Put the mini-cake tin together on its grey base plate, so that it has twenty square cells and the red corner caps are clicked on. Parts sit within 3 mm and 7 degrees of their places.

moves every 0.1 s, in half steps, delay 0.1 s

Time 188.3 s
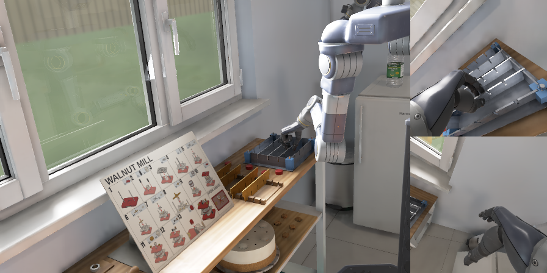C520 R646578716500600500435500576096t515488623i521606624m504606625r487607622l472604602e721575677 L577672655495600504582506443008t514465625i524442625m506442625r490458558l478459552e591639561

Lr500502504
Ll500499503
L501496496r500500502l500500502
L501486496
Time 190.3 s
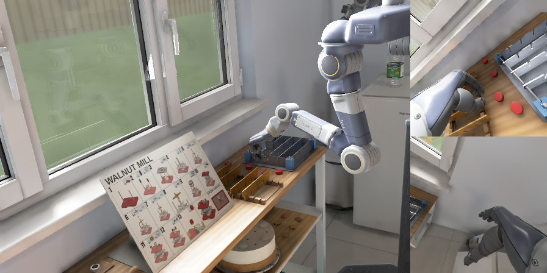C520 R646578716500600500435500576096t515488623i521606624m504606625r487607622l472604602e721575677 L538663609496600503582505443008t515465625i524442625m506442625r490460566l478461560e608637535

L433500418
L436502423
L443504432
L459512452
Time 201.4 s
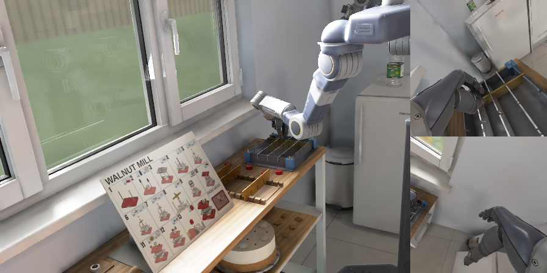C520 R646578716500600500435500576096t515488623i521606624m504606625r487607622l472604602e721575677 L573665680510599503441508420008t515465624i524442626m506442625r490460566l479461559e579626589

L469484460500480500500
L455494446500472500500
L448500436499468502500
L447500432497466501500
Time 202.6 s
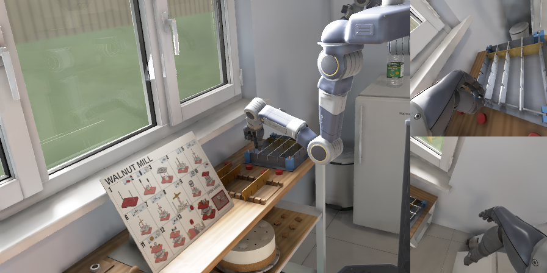C520 R646578716500600500435500576096t515488623i521606624m504606625r487607622l472604602e721575677 L540662641503600506509506401008t515465624i524442626m506442625r490460566l479461560e588638561

L445500433497466501500
L445500433499466502500
L445500433499464502500
L445500431499464502500
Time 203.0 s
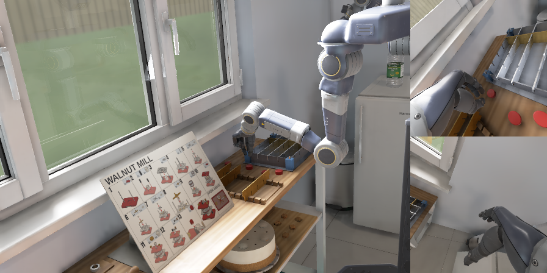C520 R646578716500600500435500576096t515488623i521606624m504606625r487607622l472604602e721575677 L527663627501600506536505407008t515465624i524442626m506442625r490460566l479461560e591639556

L445498431499464502500
L445500433497464501500
L444500435497464501500
L445500433499464502500
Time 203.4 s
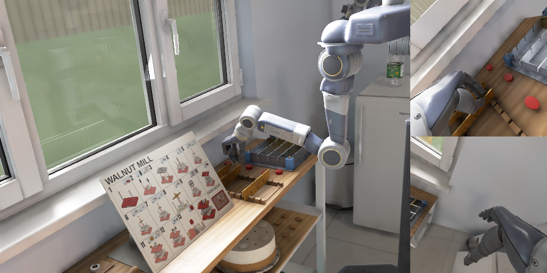C520 R646578716500600500435500576096t515488623i521606624m504606625r487607622l472604602e721575677 L515663612499600505560505420008t515465624i524442626m506442625r490460566l479461560e593640554

L448500436499466502500
L451500440497470501500
L461506452499476502500
L478520470499484502500
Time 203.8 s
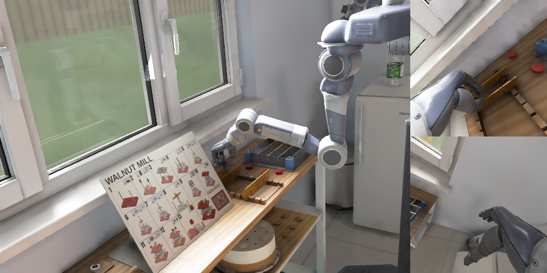C520 R646578716500600500435500576096t515488623i521606624m504606625r487607622l472604602e721575677 L503663598497600504578505438008t515465624i524442626m506442625r490460566l479461560e592639555

L489522483497492501500
hold
hold
hold
hold
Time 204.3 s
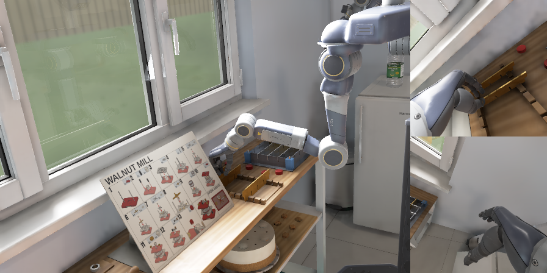C520 R646578716500600500435500576096t515488623i521606624m504606625r487607622l472604602e721575677 L501666596496600503581505442008t515465624i524442626m506442625r490460566l479461560e593640555

L501500498
L503500499
hold
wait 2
L501508498
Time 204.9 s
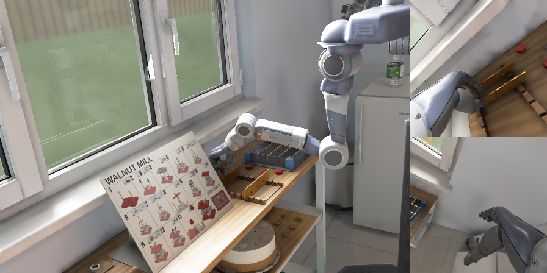C520 R646578716500600500435500576096t515488623i521606624m504606625r487607622l472604602e721575677 L501666596496600503581505442008t515465624i524442626m506442625r490460566l479461560e593640554

L501518498
L501524498
L501524498
L501518498
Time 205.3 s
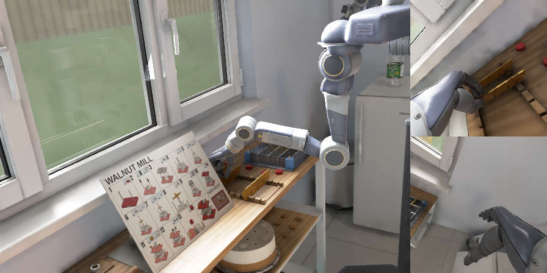C520 R646578716500600500435500576096t515488623i521606624m504606625r487607622l472604602e721575677 L501669596496600503581505442008t515465624i524442626m506442625r490460566l479461560e594640554

L501512498
hold
hold
Lt500496500i500505500m500504500
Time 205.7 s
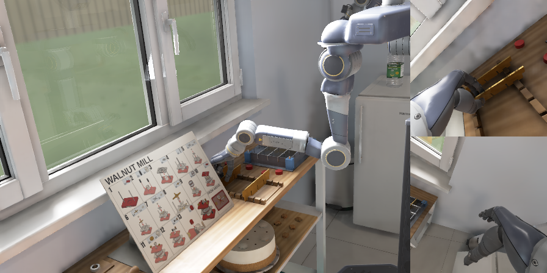C520 R646578716500600500435500576096t515488623i521606624m504606625r487607622l472604602e721575677 L501672596496600503581505442008t515465624i524442626m506442625r490460566l479461560e594640553

Lt500495500i500506500m500505500
Li500506500m500505500
Li500504499m500505500
Lt500496499m500501499r500500499
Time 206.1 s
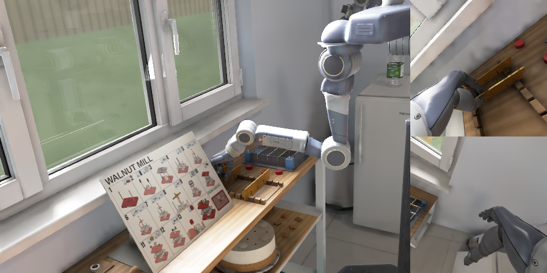C520 R646578716500600500435500576096t515488623i521606624m504606625r487607622l472604602e721575677 L501672596496600503581505442001t515462625i524447626m506446626r490460566l479461560e594640553

Lt501491497i498504498m500502498r500500497l501500498
Lt501489496i498504498
Lt501489496i498506498m500505498r500500497l501500497
Li499507498r500500497l501500497
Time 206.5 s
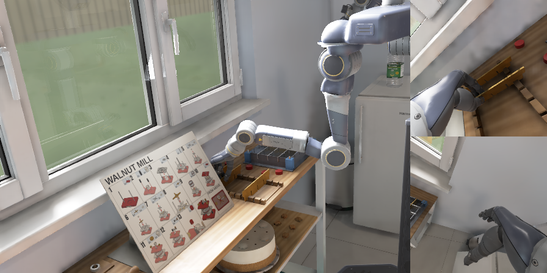C520 R646578716500600500435500576096t515488623i521606624m504606625r487607622l472604602e721575677 L501672596496600503581505442000t515460624i524447626m506446625r490460564l479461558e594640553

Lt501491497
Lr500500497l500500498
Lr500500497l500500498
L501492498
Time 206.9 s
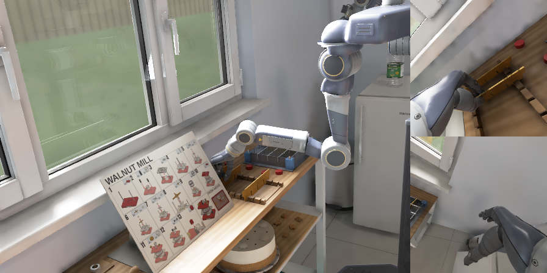C520 R646578716500600500435500576096t515488623i521606624m504606625r487607622l472604602e721575677 L501672596496600503581505442000t515461624i524447626m507447625r491460561l479461555e594640553

L501480498r499499497l500499498
L499464497
L500450500
L507446505502504501500r500499498l500499499
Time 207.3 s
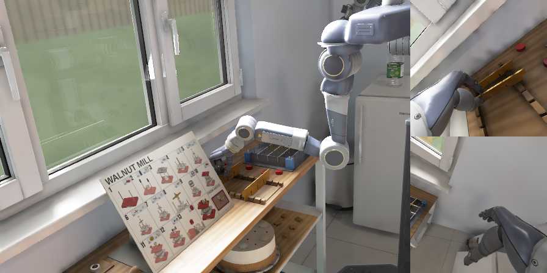C520 R646578716500600500435500576096t515488623i521606624m504606625r487607622l472604602e721575677 L501667596496600503581505442000t515461624i524448626m507447625r490459558l479460553e593640554

L516452515500510500500
L529466531501520498500
L540482546501530498500r500498499l500499499
L548492553501534498500
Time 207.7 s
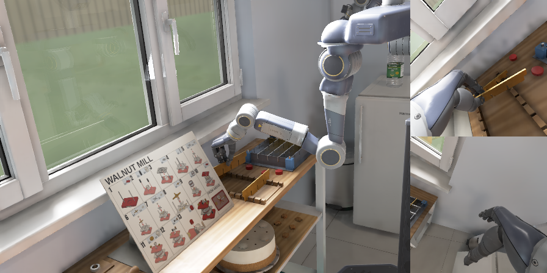C520 R646578716500600500435500576096t515488623i521606624m504606625r487607622l472604602e721575677 L506658601496600504574505433000t515461624i524448626m507447625r490458556l478459552e591639556

L551498556501534498500
L551500556501536498500
L551498556501536498500
L549498556501536498500
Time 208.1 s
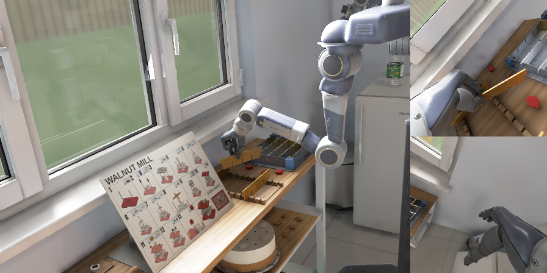C520 R646578716500600500435500576096t515488623i521606624m504606625r487607622l472604602e721575677 L517657614498600504553504416000t515461624i524448626m507447625r490457556l478458551e591639556

L549500556501536498500
L549500556501536498500
L551498556501536498500
L552498555501534498500
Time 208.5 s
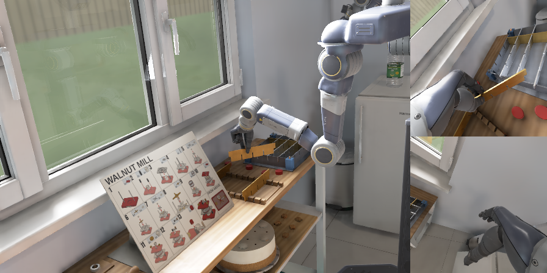C520 R646578716500600500435500576096t515488623i521606624m504606625r487607622l472604602e721575677 L528657627501600504528504404000t515461624i524448626m507447625r490457556l478458551e589639558

L552498555503534499500
L549498556503536499500
L549500556501536498500e486492535
L551498556501536498500
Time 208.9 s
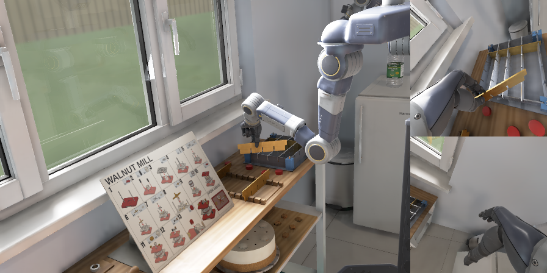C520 R646578716500600500435500576096t515488623i521606624m504606625r487607622l472604602e721575677 L540657640503600504501504400000t515461624i524448626m507447625r490457556l478458551e586638562

L551498556501534498500
L549498556501534498500
L549498556501536498500
L551498556501536496500
